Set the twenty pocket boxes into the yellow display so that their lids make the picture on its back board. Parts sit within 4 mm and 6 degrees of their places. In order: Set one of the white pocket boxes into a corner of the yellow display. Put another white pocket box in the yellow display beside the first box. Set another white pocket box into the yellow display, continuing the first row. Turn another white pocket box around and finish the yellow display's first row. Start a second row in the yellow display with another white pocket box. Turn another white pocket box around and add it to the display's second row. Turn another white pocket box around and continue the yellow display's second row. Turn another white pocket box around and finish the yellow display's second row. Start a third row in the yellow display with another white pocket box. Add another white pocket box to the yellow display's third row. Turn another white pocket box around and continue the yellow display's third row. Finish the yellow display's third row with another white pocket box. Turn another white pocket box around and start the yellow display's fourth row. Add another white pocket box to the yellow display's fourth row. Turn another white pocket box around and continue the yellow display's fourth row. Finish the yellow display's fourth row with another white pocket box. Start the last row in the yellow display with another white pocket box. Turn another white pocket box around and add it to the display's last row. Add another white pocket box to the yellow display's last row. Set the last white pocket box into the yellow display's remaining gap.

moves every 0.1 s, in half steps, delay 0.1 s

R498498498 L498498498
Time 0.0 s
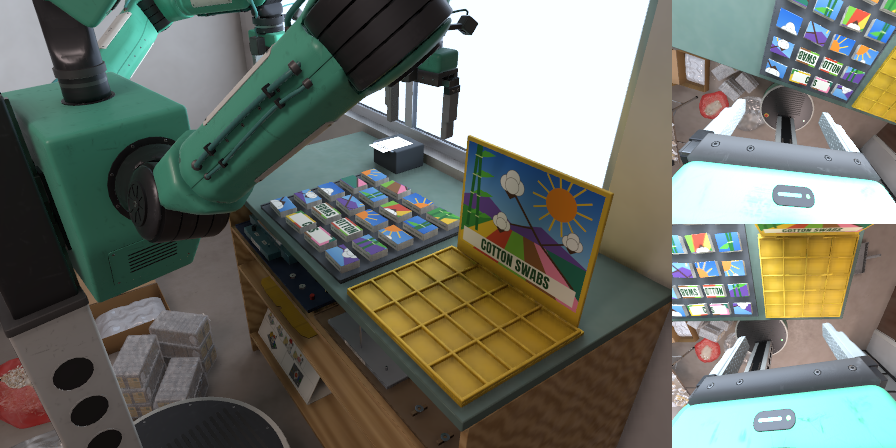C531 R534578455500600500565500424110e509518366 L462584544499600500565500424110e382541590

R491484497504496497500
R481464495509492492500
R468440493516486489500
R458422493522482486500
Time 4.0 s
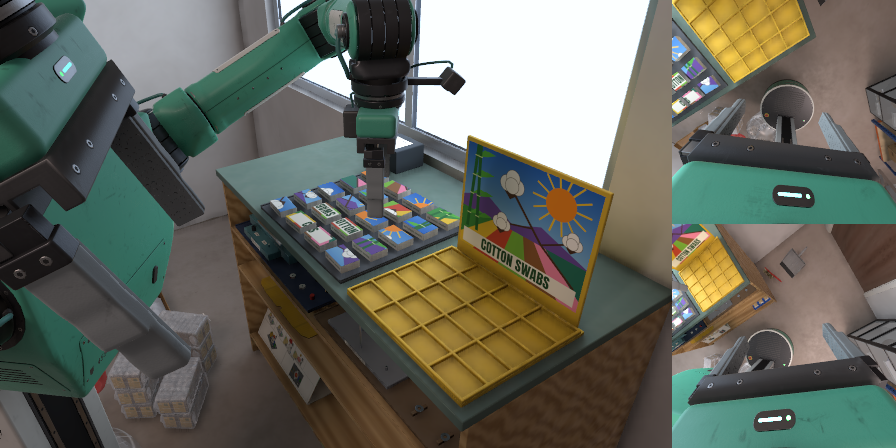C531 R481543307537592514516509402110e389525251 L513584409499600500485500401110e496541499

hold
hold
hold
hold
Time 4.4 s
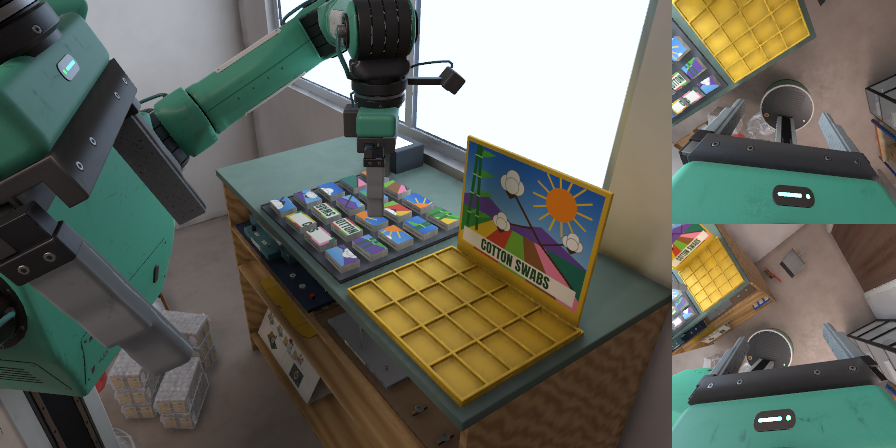C531 R481543308537592514516509402110e389525250 L513584409499600500485500401110e496541499

hold
L499500504500500500480
L497502509
L496512525500496498500
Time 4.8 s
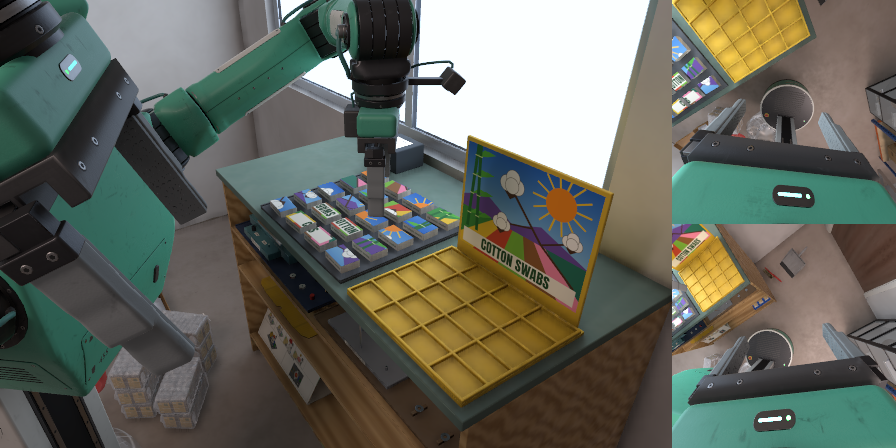C531 R481543308537592514516509402110e389525250 L513584410499600500485500401098e496541500

L497524543500492498500
L497536565500488498500
L498544582499484496500
L498548590499482496500e457536579
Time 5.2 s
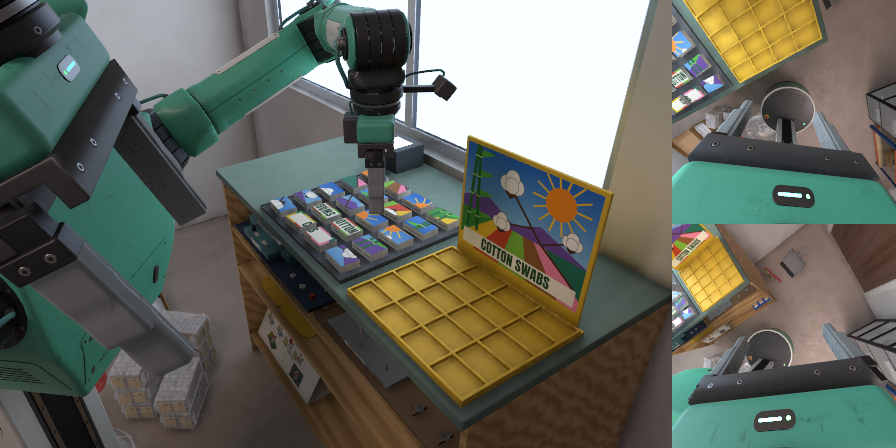C531 R481543308537592514516509402110e389525250 L513590420500600500492500400090e493545507

L496552590499484496500e453538577
L496552590499484496500e448540574
L498552590501482496500
L498550592501482496500
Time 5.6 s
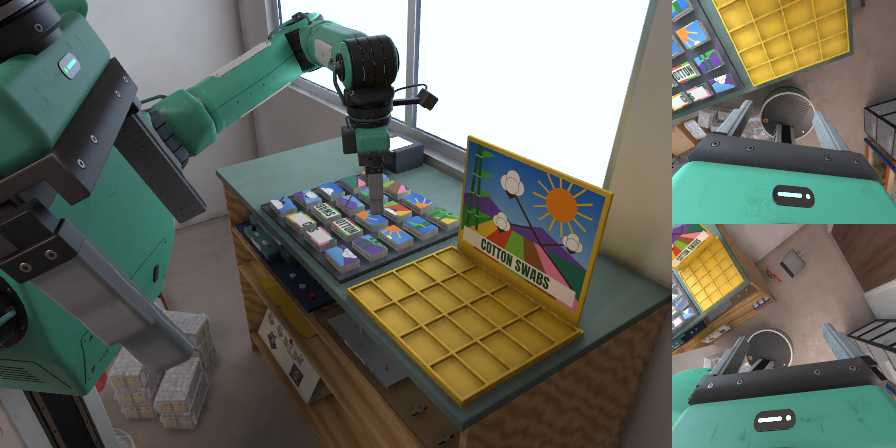C531 R481543308537592514516509402110e389525250 L513601438504600500504500400090e483553524

L498550592502484498500
L498552590502484498500
L498552590501482496500
L496552590501482496500
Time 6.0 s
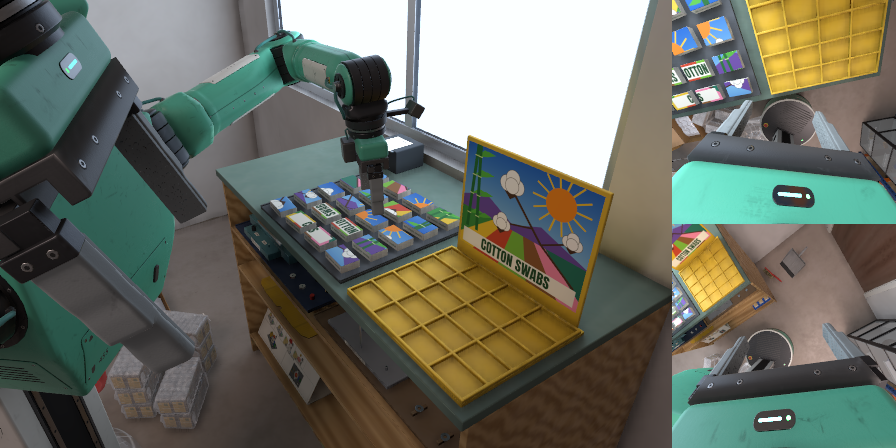C531 R481543308537592514516509402110e389525250 L513613457506600501517500401090e470564538

L496550590501484496500
L496550590501484496500
L498550590501482496500
L498552590502482498500
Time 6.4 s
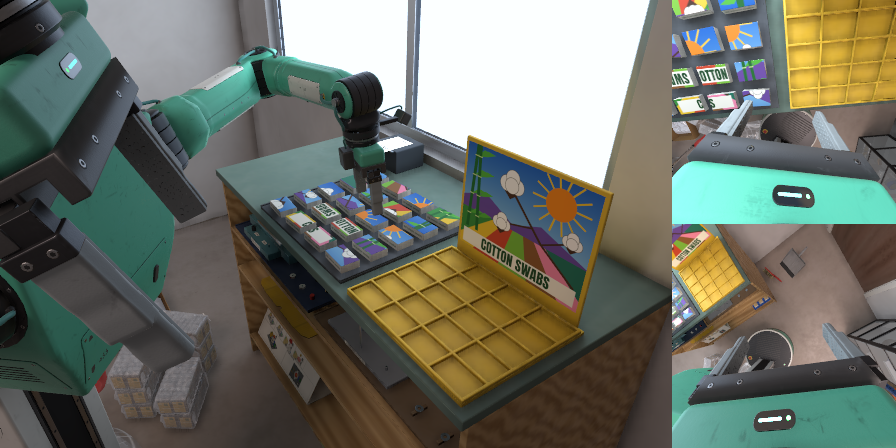C531 R481543308537592514516509402110e389525250 L512624476508600502529500404090e454574548

L498552590502484498500
L498550590503484495500
L496550590503484495500
L496550590501482496500
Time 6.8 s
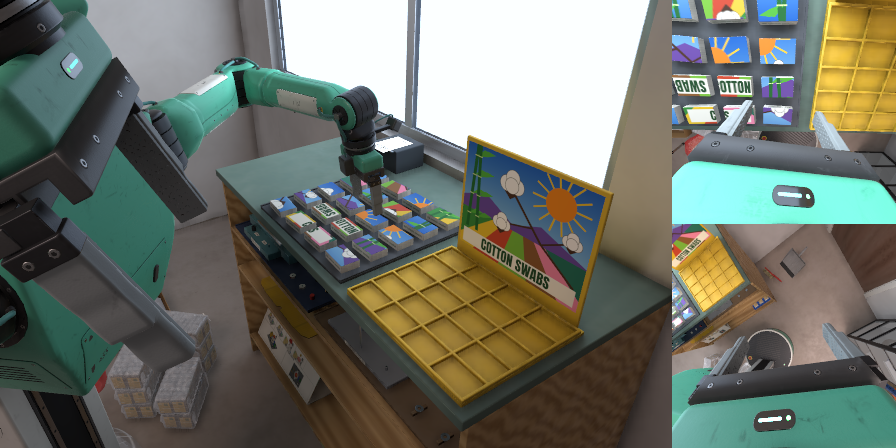C531 R481543308537592514516509402110e389525250 L512635495510599504540500408090e438581554

L496550590502482498500
Re502500500 L496552590504482497500e450518507
L497552586504484497500
L498548580501486496500
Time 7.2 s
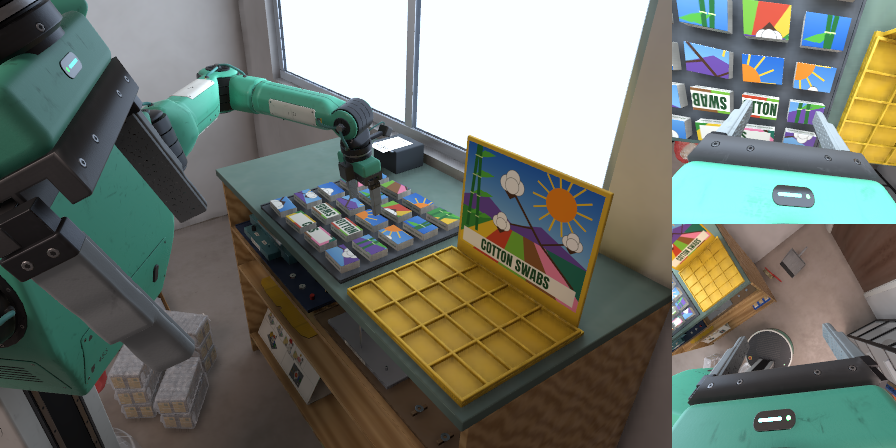C531 R481543308537592514516509402110e389525250 L512647514511599507552500415090e426584556

L496544568502488498500
L496530547502490498500
L497518529502494498500
L498508513
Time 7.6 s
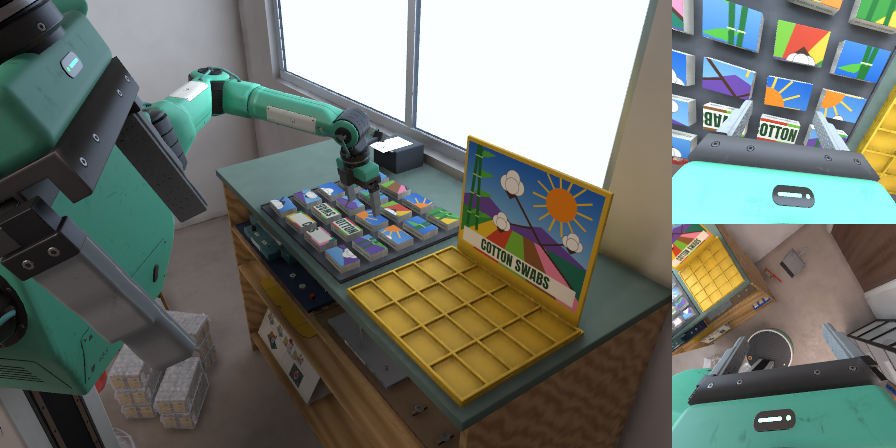C531 R481543308537592514516508402110e389525250 L511655527512599508559499419090e420586556

hold
L498498498
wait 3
L498496498
hold
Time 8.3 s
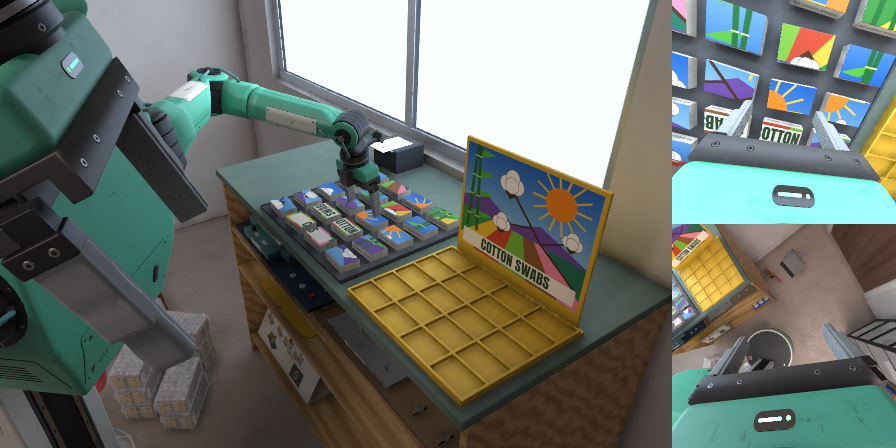C531 R481543308537592514516508402110e389525250 L511656528513599509559500419090e419586556

L498496498
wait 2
L498498498
L503502495
L513510492502502500500
L515520491502504500500
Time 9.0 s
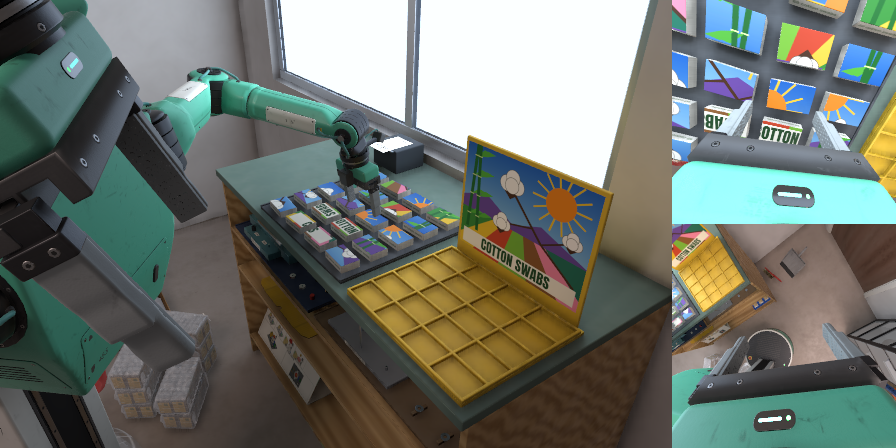C531 R481543308537592514516508402110e389525250 L512656528513599509559499419090e419586556

L507528495
L502530498
L498530500
L498522500
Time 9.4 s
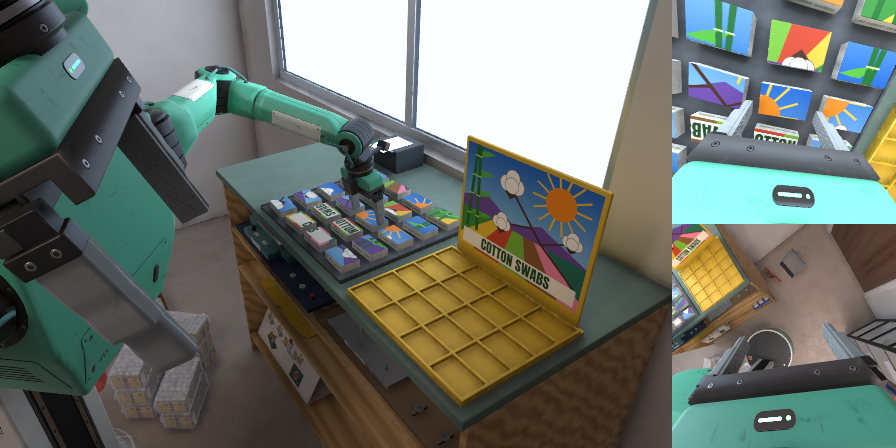C531 R481543308537592514516508402110e389525250 L514661527513599509558500418090e423585556

hold
L498500498
L498498498500500500497
hold
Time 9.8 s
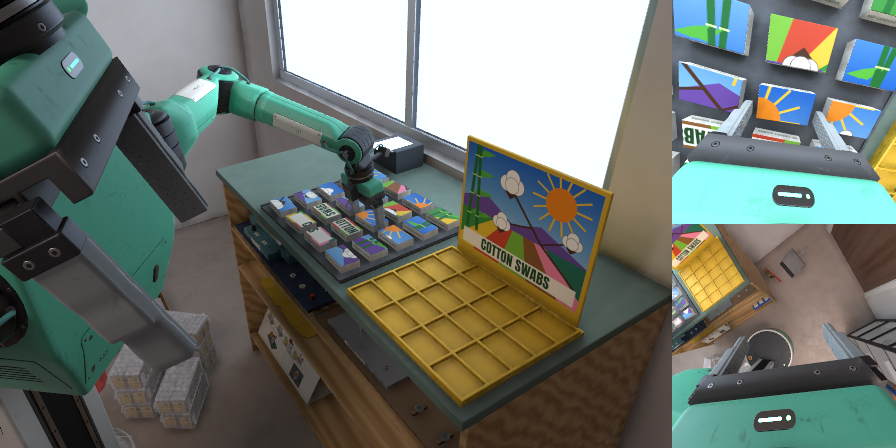C531 R481543308537592514516508402110e389525250 L514665527513599509558500418090e424585556

L498498500500500500497
hold
L498498498500500500497
hold
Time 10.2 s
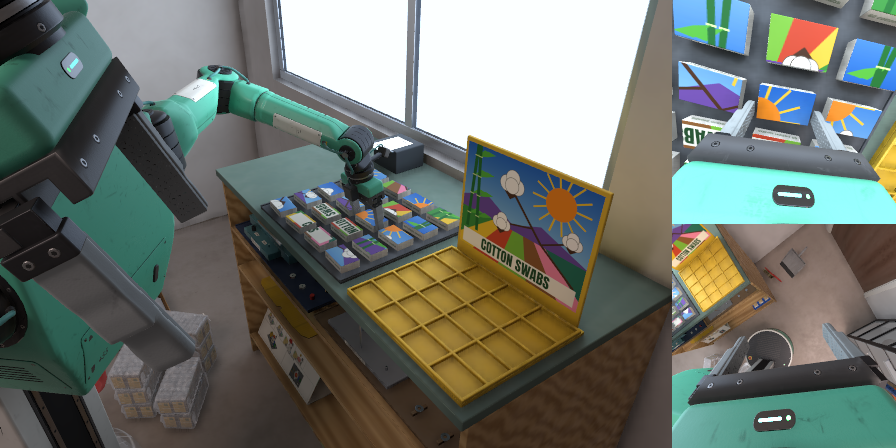C531 R481543308537592514516508402110e389525250 L514665527513599509558500418084e424585556

L498496498500500500497
hold
L498498500500500500497
hold
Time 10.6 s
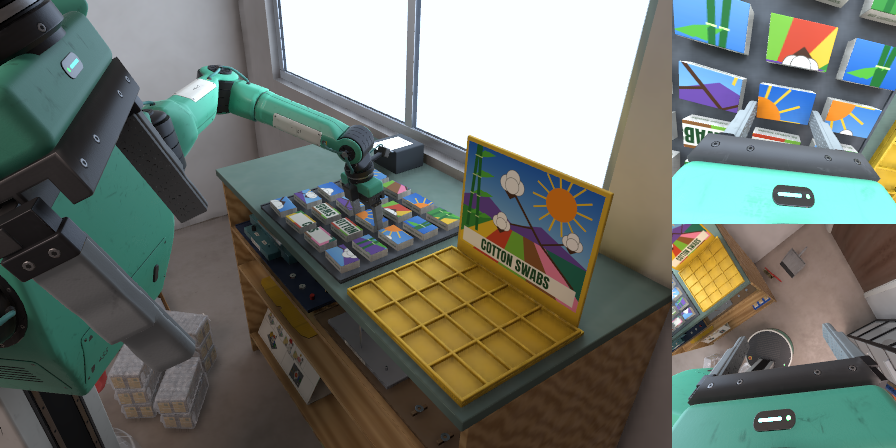C531 R481543308537592514516508402110e389525250 L514665527513599509558500418078e424585556

L498498498500500500497
hold
L498496498
L500478498500500500497
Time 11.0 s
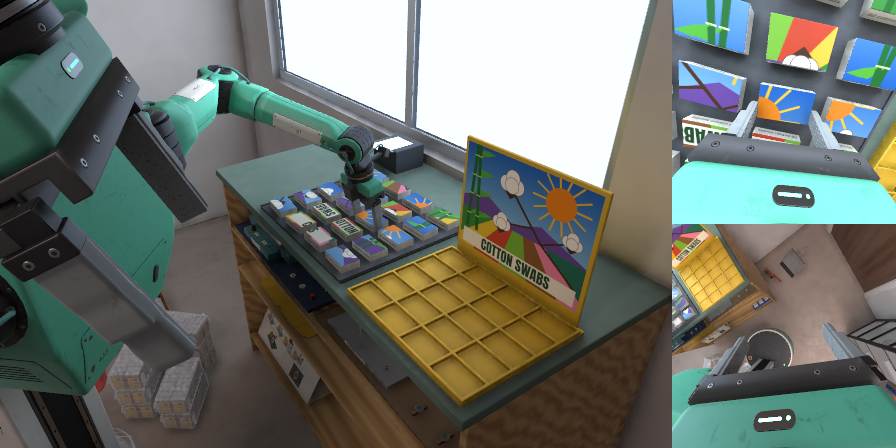C531 R481543308537592514516508402110e389525250 L514665527513599509558500418075e424585556

L503458493
L516452477500500498500
L531460456
L547474435502502498500
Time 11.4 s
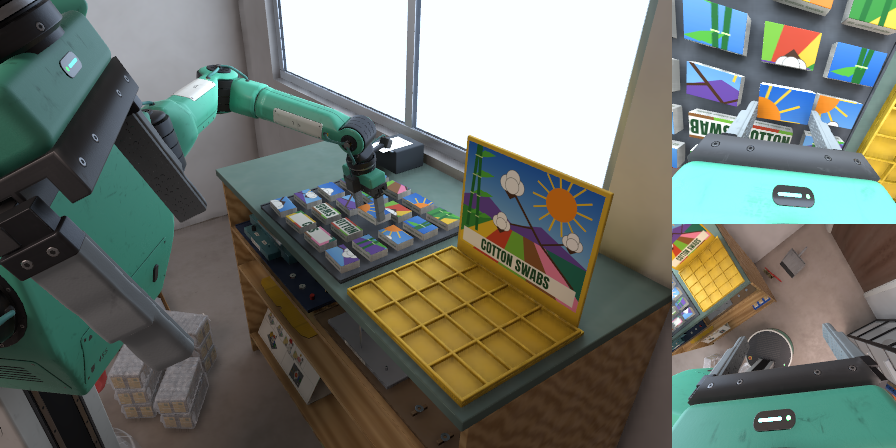C531 R481543308537592514516508402110e389525250 L516657524513599509558500418074e425584556

L559484420501502496500
L564492412501502496500
Re502500500 L563496410499502496500e603476472
L563498410499502496500
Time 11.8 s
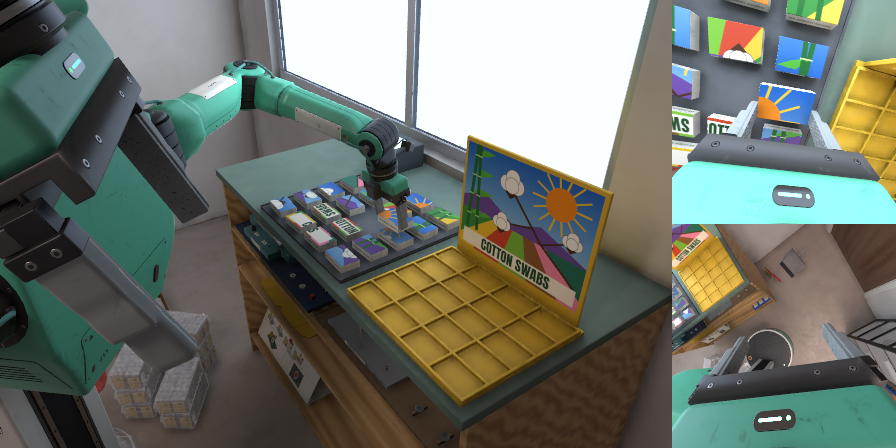C531 R481543308537592514516508402110e389525250 L529655507515598510556499417074e442582553

L565494409499502494500
L565498407499502496500
L565498409499502496500
L565498409501502494500
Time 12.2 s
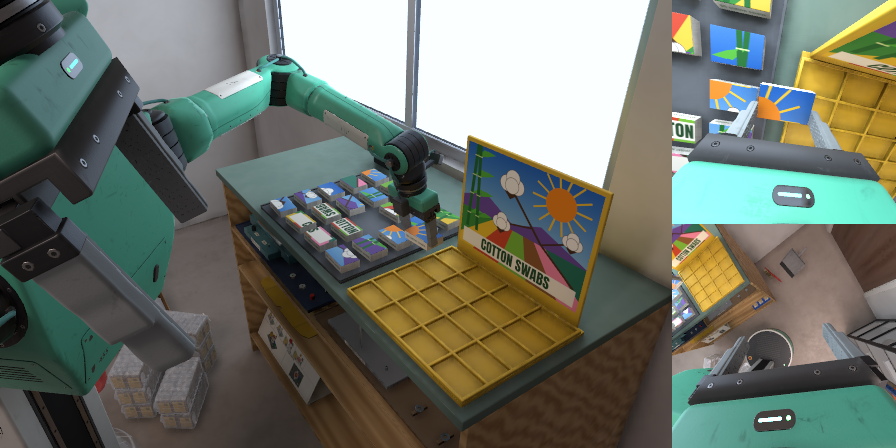C531 R481543308537592514516508402110e389525250 L543655488518598509555498417074e463577544

L565496409e588484436
L565496409499502496500
L565496409499502496500
L563498410499502494500
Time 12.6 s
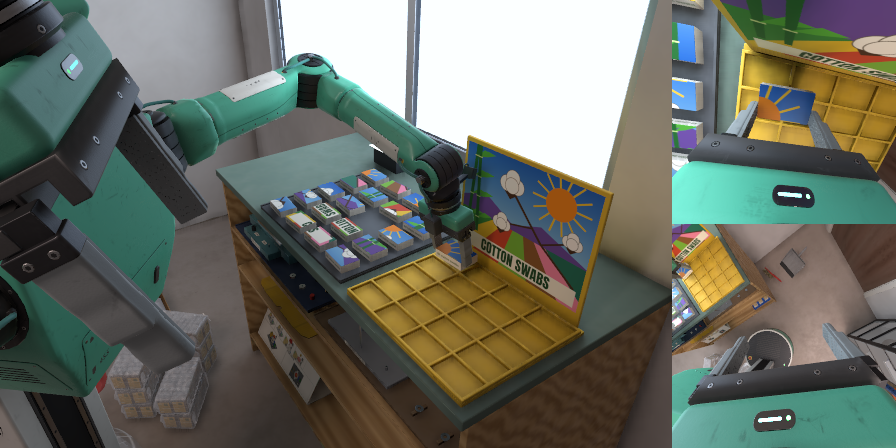C531 R481543308537592514516508402110e389525250 L555655471520597509555497416074e482575530

L563498410499502494500
L564496412499504496500
L564498412501502496500
L565498409501502494500
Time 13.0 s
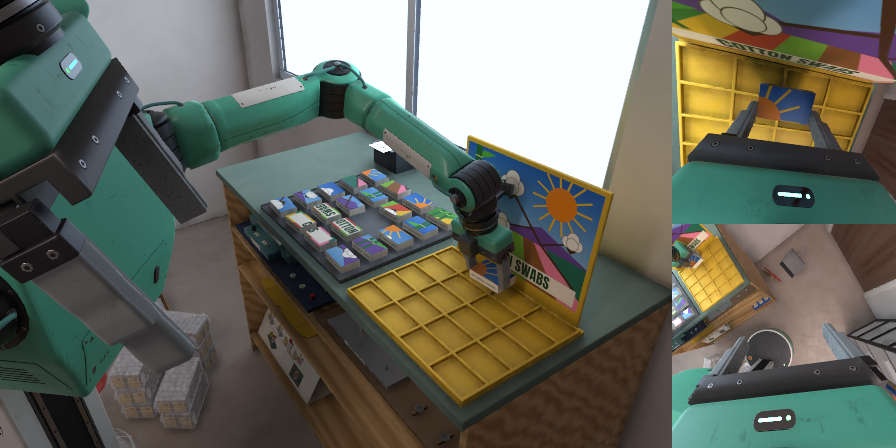C531 R481543308537592514516508402110e389525250 L571655450523597509553495415074e497575514

L564500412
L555504421499502496500e543510411
L549506432499502496500e533510421
L534506453499502496500e522512441
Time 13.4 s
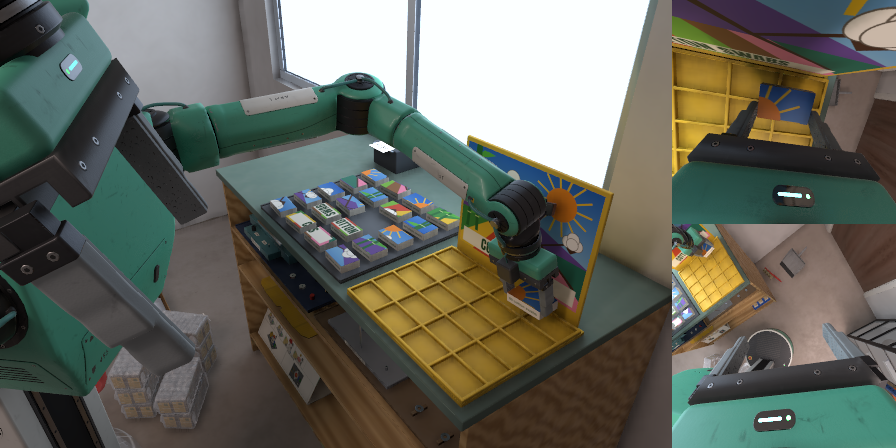C531 R481543308537592514516509402110e389525250 L584655432526596509552494415074e508577495

L519506472e513510461
L508500490
hold
L498498502500500498500
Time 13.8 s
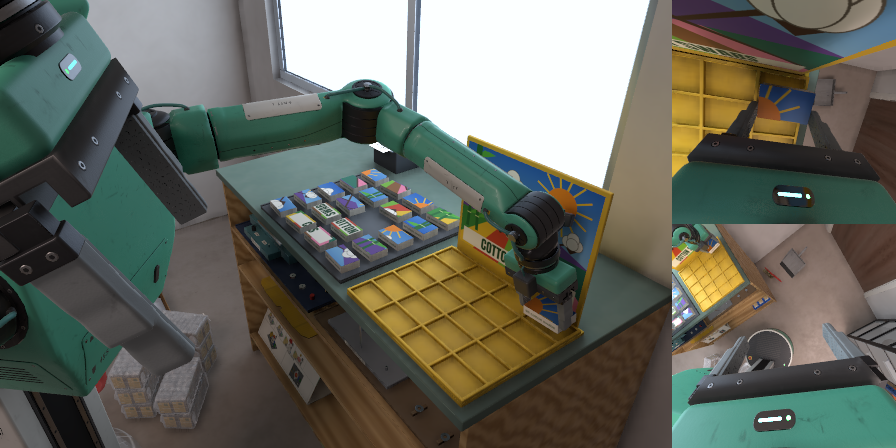C531 R481543308537592514516509402110e389525250 L588657426527596509551493414074e511578486

hold
hold
hold
hold
L497498505
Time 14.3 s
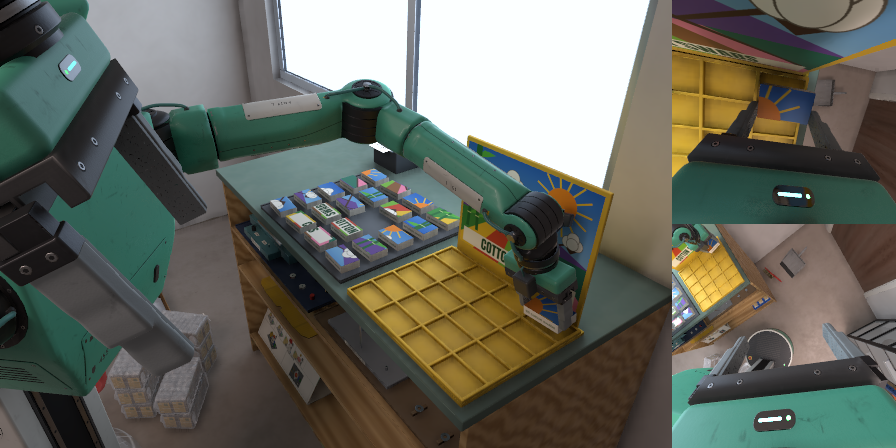C531 R481543308537592514516509402110e389525250 L588657426528596509551493414074e511578486

L497498507
hold
hold
hold
L510500510
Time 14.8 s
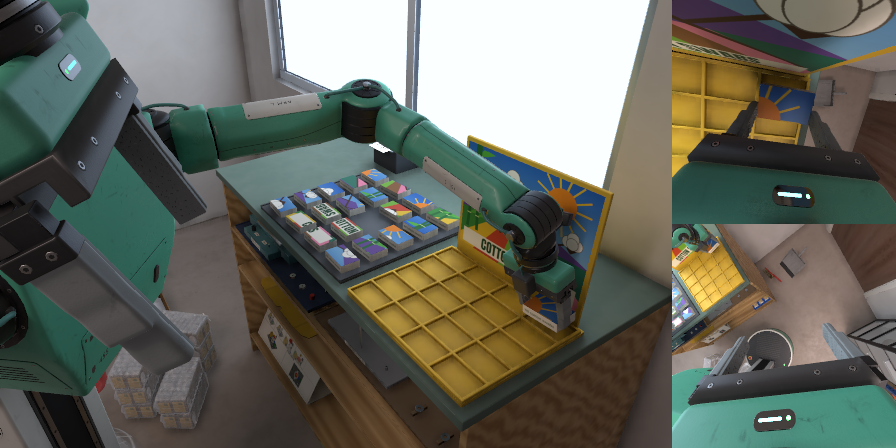C531 R481543308537592514516509402110e389525250 L588657427528596509551493414074e511578487

L520504519
L515516516
L503524508
L498522502
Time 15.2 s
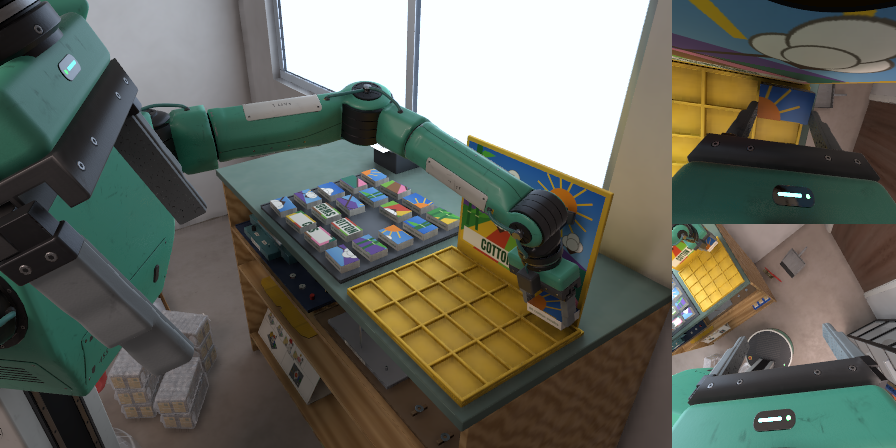C531 R481543308537592514516509402110e389525250 L591658429528596509551493414074e511580486

L498512502
L494506503
L492508503501500504500
L494512503499500516500
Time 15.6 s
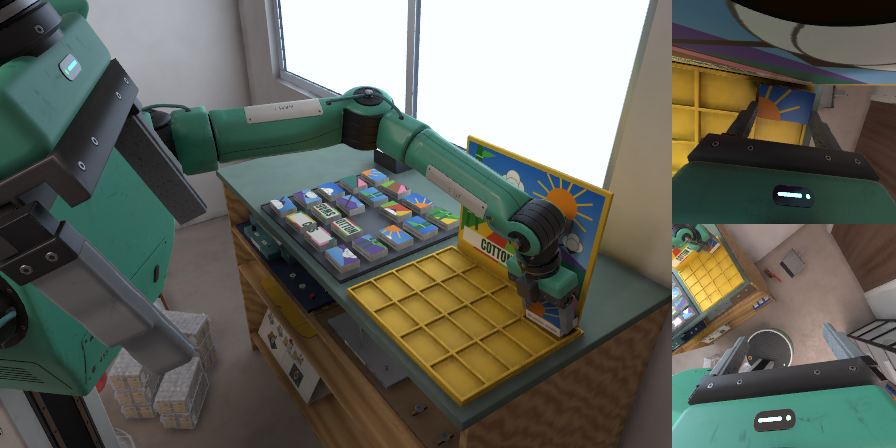C531 R481543308537592514516509402110e389525250 L591662429528596509551493414074e511582486

L500514500499500529516
L500510502500500522500
L498502500
hold
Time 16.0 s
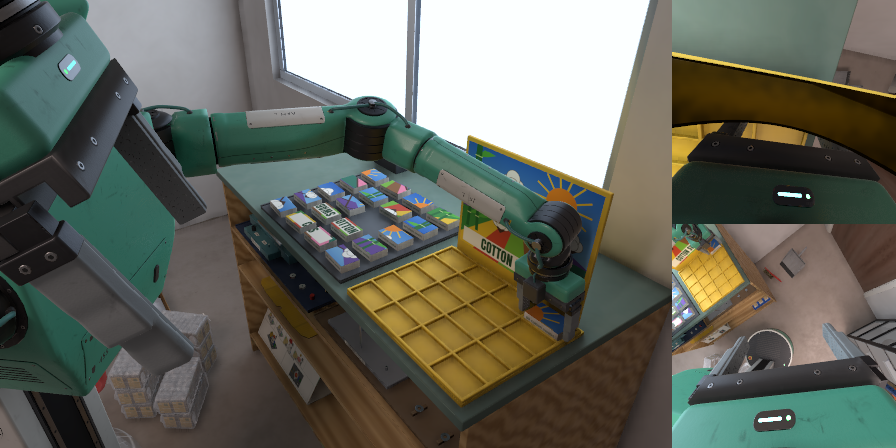C531 R481543308537592514516509402110e389525250 L591665429513599509552500414090e513585480

L496492503
L496480501
L492464499
L471460499
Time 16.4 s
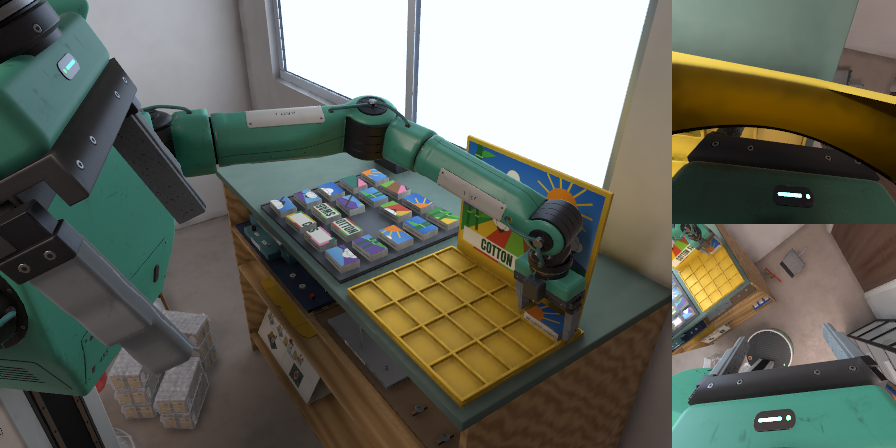C531 R481543308537592514516509402110e389525250 L591663429513599509552500414090e513584480

L450464505
L430478531
L423486558
L425496580
